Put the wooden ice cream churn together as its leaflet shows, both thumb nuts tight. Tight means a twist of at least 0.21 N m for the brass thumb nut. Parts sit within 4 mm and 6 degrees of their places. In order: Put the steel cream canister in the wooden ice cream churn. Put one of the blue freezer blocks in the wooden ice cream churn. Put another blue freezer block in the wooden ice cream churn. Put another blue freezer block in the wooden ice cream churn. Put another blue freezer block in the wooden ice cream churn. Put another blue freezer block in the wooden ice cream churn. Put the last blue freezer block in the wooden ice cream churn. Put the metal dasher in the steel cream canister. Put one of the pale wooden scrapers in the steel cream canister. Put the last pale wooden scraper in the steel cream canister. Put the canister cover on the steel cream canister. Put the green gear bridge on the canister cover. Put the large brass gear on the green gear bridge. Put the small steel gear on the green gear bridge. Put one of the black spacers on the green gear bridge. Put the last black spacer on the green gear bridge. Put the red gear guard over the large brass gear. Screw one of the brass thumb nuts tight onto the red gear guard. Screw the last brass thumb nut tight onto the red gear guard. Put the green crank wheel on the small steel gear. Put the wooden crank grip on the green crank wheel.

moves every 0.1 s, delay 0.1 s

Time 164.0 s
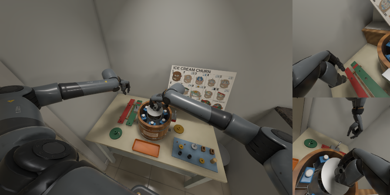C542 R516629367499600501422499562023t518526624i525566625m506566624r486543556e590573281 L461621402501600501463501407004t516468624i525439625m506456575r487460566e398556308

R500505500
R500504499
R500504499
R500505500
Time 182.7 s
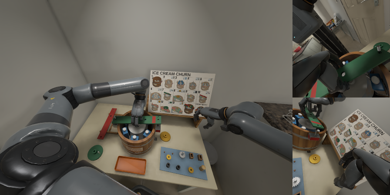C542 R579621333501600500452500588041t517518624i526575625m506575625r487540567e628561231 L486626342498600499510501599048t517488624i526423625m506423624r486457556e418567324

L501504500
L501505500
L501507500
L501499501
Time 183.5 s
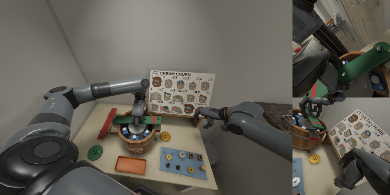C542 R579621333501600500452500588041t517518624i526575625m506575625r487540567e628561231 L486626342498600499510501600048t517488623i526423625m506423624r486457556e418568324

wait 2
L501498499
L501497499
L501498499
L501501499501500500500
L501503499
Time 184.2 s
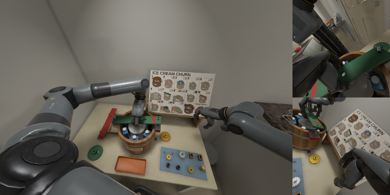C542 R579621333501600500452500588041t517518624i526575625m506575625r487540567e628561231 L486627342498600499510501599048t517488623i526423625m506423624r486457556e418568324

L501505499
L501506499
L501507500
L501497500
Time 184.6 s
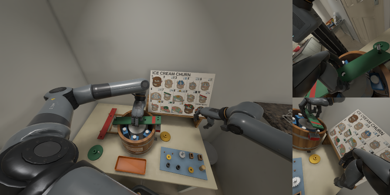C542 R579621333501600500452500588041t517518624i526575625m506575625r487540567e628561231 L486628342498600499510501600048t517488623i526423625m506423624r486457556e418569324

hold
hold
hold
Lt500472495i499514497m500512497
hold
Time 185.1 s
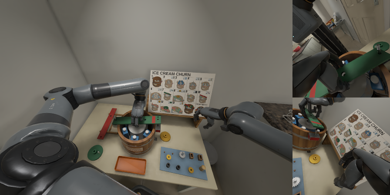C542 R579621333501600500452500588041t517518624i526575625m506575625r487540567e628561231 L486628342498600499510501600048t517488623i526423625m506423624r486457556e418568323

L502499499
L502501499
L502502499
L502503499
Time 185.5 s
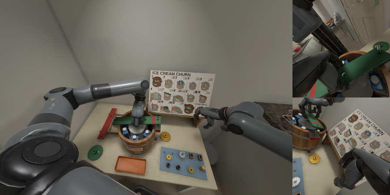C542 R579621333501600500452500588041t517518624i526575625m506575625r487540567e628561231 L486628342498600500510501600048t517488623i526423625m506423624r486457556e418568323

hold
hold
hold
L501502500
L500502500
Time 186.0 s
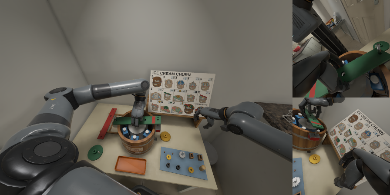C542 R579621333501600500452500588041t517518624i526575625m506575625r487540567e628561231 L486628342498600500510501600048t517488623i526424625m506423624r486457556e418569323

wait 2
L500503500
hold
L500502499
hold
L500502500
